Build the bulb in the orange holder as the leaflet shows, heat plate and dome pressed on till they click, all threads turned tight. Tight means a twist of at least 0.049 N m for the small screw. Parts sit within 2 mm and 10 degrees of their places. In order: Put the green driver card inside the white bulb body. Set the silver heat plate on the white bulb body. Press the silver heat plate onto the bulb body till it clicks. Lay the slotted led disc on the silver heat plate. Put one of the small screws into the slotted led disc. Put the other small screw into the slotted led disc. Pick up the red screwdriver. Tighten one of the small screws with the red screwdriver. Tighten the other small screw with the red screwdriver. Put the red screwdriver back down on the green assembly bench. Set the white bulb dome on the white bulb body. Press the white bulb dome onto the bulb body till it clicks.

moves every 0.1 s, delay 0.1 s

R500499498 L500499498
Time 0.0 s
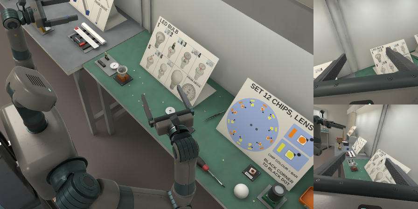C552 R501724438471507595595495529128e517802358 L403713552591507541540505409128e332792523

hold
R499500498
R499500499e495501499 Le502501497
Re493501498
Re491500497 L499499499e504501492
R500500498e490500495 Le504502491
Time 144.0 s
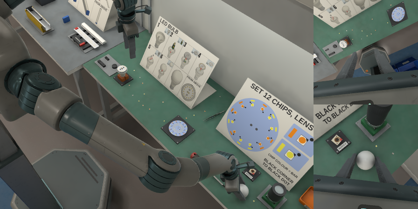C552 R589817377545589494486500401059e498705348 L469734501500600501538501407056e406656558

R497475502500499500500 L486502519502500497500
R492457507500496501500e496477485 L477505533503500495500
R486445515500493502500 L469506543504500493500
R477439524499490503500 L465507549505500493500
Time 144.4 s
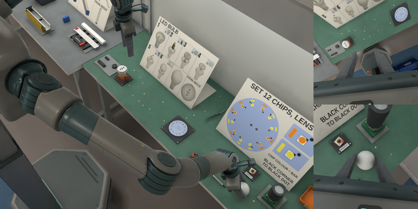C552 R588810378544589494487500401059e497701345 L466735506503600503538502407056e402656563

R470441534499487503500 L463508552505500493500
R461453544499485503500 L464508552506500493500
R454469552500484503500 L464508552506500492500
R450484558500485503500 L464508552506500492500e446502532
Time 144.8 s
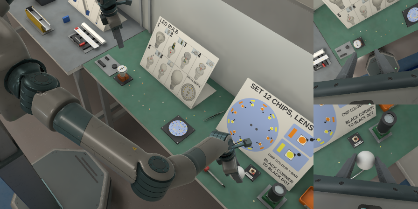C552 R579791388542591499501499400059e493692337 L453738524512599509538504408056e385656576

R448493561500485503500 L463508553505500493500
R446497563500485502500 L463508553506500493500
R446499562500486502500e511506516 L464508552506500493500
R446499561500486502500e513505519 L464508551506500493500
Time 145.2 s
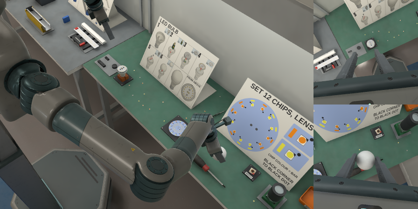C552 R561787409539592506519498402059e493692337 L441741542521596516538507408056e365658588

R446499561500486502500 L466507549505500493500
R446500561500485502500 L471506540504500494500
R446500562500485502500 L478504529503500495500
R446500561500486502500 L487502516
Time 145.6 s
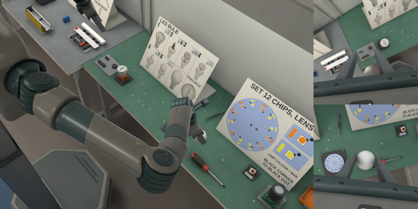C552 R543787430536592512536498407059e498694344 L430744559529593522539509408056e343663594

R446500561500486503500e520513541 L494501508
R447500560501486502500e519514545
R447499561501486501500e519513548
R446499561501486501500e517516552
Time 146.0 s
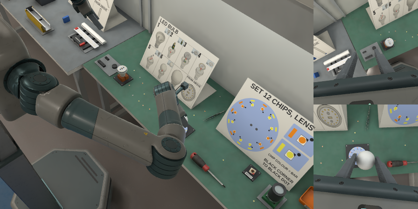C552 R524787451531593518551499414059e504699357 L427744563532592523539509408056e337665595

R446498561501486500500e515518557
R446499561502485500500e512519559
R446499561502485499500e510518562
R447499561502486499500e507518565
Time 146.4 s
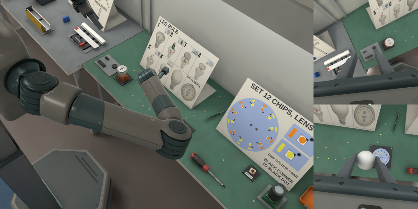C552 R506787472527593524565500424059e509705376 L427744564531592523539510409056e337665595

R447498560502486499500e503517568
R447499561503486499500e499516569
R446499560503486499500e495514571
R446499560502486499500
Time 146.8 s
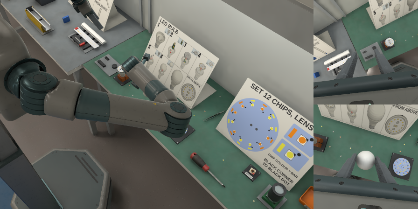C552 R487787493524592531577501436059e511711399 L427744564531592523539510409056e337665595

R447498560502486499500
R446499560502485499500e484511569
R447500559503485498500e481509566
R450505556503486498500e478510561
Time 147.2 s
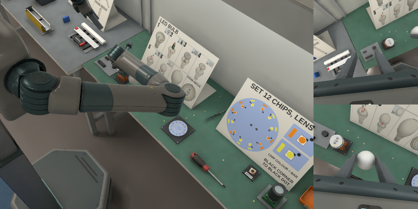C552 R469787515519591536587501451059e507716424 L427745564531592523539510409056e337665595

R455511550503487498500e476512553
R466516537502489499500
R478517524502492499500
R489512510
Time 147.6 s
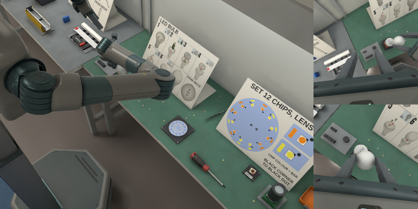C552 R452791533516590541594500465059e499719443 L426744564531592523539509409056e337665595

R495506503
hold
hold
hold
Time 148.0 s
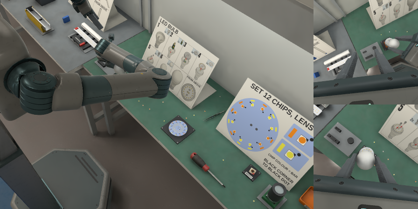C552 R450794536514589543595500468059e497722445 L426744564532592523539509408056e337665595

hold
hold
R501499498 L500499498
R501499497 L501499497
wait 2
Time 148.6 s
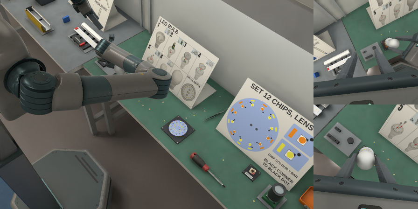C552 R450794536514589543595500468059e497722445 L426745564532592523539509409056e337665595

hold
R500500499
hold
R501499500
R501499502
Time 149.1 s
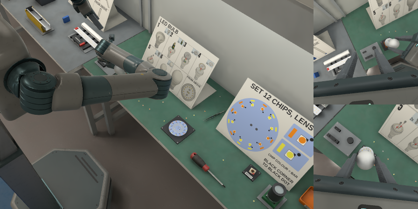C552 R450794535514589543595500468059e497722445 L427745563532592523539509408056e338665595

R502499504
R502499505
R502499505
R502499505
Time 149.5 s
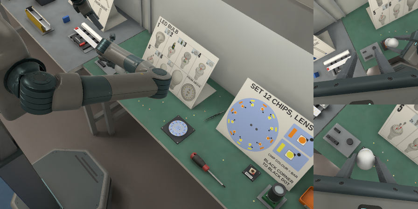C552 R451794537514589543595500468059e497722445 L427745563532592523539509408056e338665595

R502499505500499500500
R502499506
R502500506
R502500505
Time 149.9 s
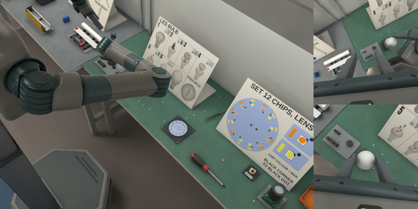C552 R452794539514589543595500469059e496721446 L427745563532592523539509408056e338665595

R502502504
R501503502
R500505500
R500506499
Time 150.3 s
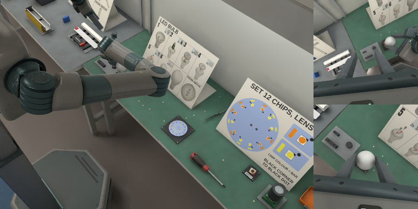C552 R452795541514589543595500469059e496721447 L427745563532592523539509408056e338665595

R500506499
R500506499
R500505499
hold
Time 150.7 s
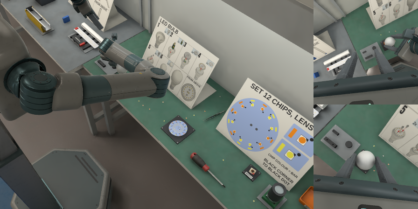C552 R452798541514589543595500469059e495723447 L427745563532592523539509408056e338665595

R500499498
hold
hold
hold
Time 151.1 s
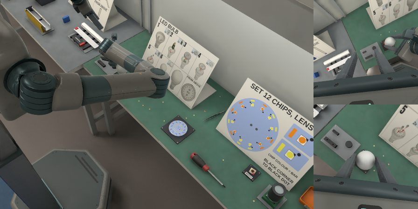C552 R452798541514589543595500469059e495723447 L427745563532592523539509409056e338665595

hold
hold
R500499499500500500515
hold
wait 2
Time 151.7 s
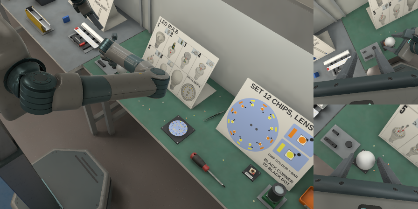C552 R452798541514589542595500469074e495723447 L427745563532592523539509408056e338665595

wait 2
R500488499
R501477500
R501470501
R500472501
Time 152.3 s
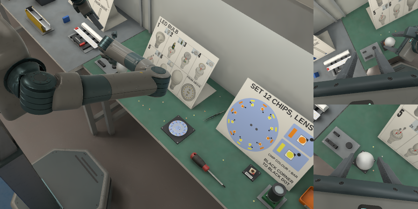C552 R453793541514589543595500469074e496721447 L427745563532592523539509408056e338665595

R500480501
hold
hold
R500498499
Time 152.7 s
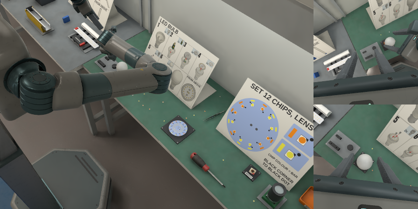C552 R453787542514589542595500469074e497718448 L427745563532592523539509408056e338665595

R500498499500500500460
R500499499500500500460
R499499499500500500460
R499499499500500500461
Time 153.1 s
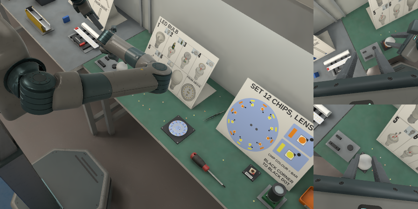C552 R453787542514590542595500469030e497717448 L427745563532592523539509409056e338665595

hold
R500499498
R500500498
R500504498
R500509499
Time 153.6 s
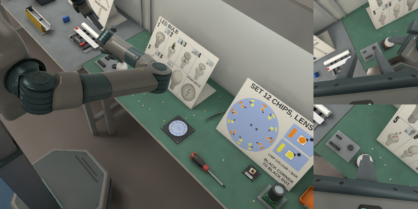C552 R452787542514590542595500469000e497717448 L427745563532592523539509408056e338665595

R500512499
R500513498
R500514498
Re498504501
